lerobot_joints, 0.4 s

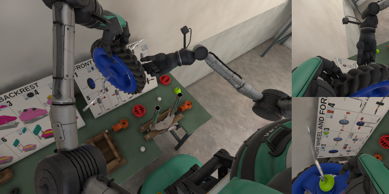R joints 18 16 -23 103 57 -55 119, 523 27 356, 28 95 15, 43 2 -90, 32, tips 15 14 125, 15 80 126, 7 44 74, -10 41 66, -22 39 59. L joints 62 31 -34 88 76 -92 -31, 530 119 463, 7 1 -100, -33 94 -2, 44, tips 15 -17 125, 21 -76 126, 4 -76 125, -12 -75 123, -28 -71 109. Torso joints 396. Base. Camera 161 280 804, 42 -34 -84, -56 -83 5
{"right_j1.pos": 18.3, "right_j2.pos": 15.8, "right_j3.pos": -23.0, "right_j4.pos": 102.5, "right_j5.pos": 56.8, "right_j6.pos": -55.4, "right_j7.pos": 118.7, "right_grip.pos": 34, "right_thumb_x.pos": 15.0, "right_thumb_y.pos": 14.5, "right_thumb_z.pos": 124.6, "right_index_x.pos": 15.2, "right_index_y.pos": 80.2, "right_index_z.pos": 125.6, "right_middle_x.pos": 6.5, "right_middle_y.pos": 43.6, "right_middle_z.pos": 74.3, "right_ring_x.pos": -9.6, "right_ring_y.pos": 40.6, "right_ring_z.pos": 65.6, "right_little_x.pos": -21.7, "right_little_y.pos": 39.5, "right_little_z.pos": 59.3, "left_j1.pos": 62.1, "left_j2.pos": 30.6, "left_j3.pos": -33.6, "left_j4.pos": 88.4, "left_j5.pos": 76.2, "left_j6.pos": -91.6, "left_j7.pos": -31.0, "left_grip.pos": 46, "left_thumb_x.pos": 14.9, "left_thumb_y.pos": -16.7, "left_thumb_z.pos": 124.6, "left_index_x.pos": 21.0, "left_index_y.pos": -75.7, "left_index_z.pos": 125.5, "left_middle_x.pos": 4.3, "left_middle_y.pos": -76.0, "left_middle_z.pos": 125.0, "left_ring_x.pos": -11.6, "left_ring_y.pos": -75.5, "left_ring_z.pos": 122.5, "left_little_x.pos": -27.8, "left_little_y.pos": -70.8, "left_little_z.pos": 109.3, "t1.pos": 396.4, "forward.pos": 0.0, "left.pos": 0.0, "turn_left.pos": 0.0}

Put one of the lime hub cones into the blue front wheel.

{"right_j1.pos": 10.7, "right_j2.pos": 23.9, "right_j3.pos": -17.4, "right_j4.pos": 107.1, "right_j5.pos": 66.0, "right_j6.pos": -55.1, "right_j7.pos": 108.9, "right_grip.pos": 36, "right_thumb_x.pos": 15.2, "right_thumb_y.pos": 12.7, "right_thumb_z.pos": 124.7, "right_index_x.pos": 15.3, "right_index_y.pos": 81.6, "right_index_z.pos": 125.8, "right_middle_x.pos": 6.6, "right_middle_y.pos": 43.7, "right_middle_z.pos": 74.7, "right_ring_x.pos": -9.6, "right_ring_y.pos": 41.1, "right_ring_z.pos": 64.9, "right_little_x.pos": -21.4, "right_little_y.pos": 39.5, "right_little_z.pos": 58.9, "left_j1.pos": 62.6, "left_j2.pos": 30.6, "left_j3.pos": -35.8, "left_j4.pos": 92.5, "left_j5.pos": 66.5, "left_j6.pos": -90.0, "left_j7.pos": -12.9, "left_grip.pos": 30, "left_thumb_x.pos": 16.8, "left_thumb_y.pos": -63.7, "left_thumb_z.pos": 105.6, "left_index_x.pos": 20.2, "left_index_y.pos": -48.2, "left_index_z.pos": 117.6, "left_middle_x.pos": 5.1, "left_middle_y.pos": -58.2, "left_middle_z.pos": 118.8, "left_ring_x.pos": -10.9, "left_ring_y.pos": -67.6, "left_ring_z.pos": 121.4, "left_little_x.pos": -27.7, "left_little_y.pos": -70.6, "left_little_z.pos": 109.3, "t1.pos": 396.5, "forward.pos": -0.1, "left.pos": 0.1, "turn_left.pos": 0.0}
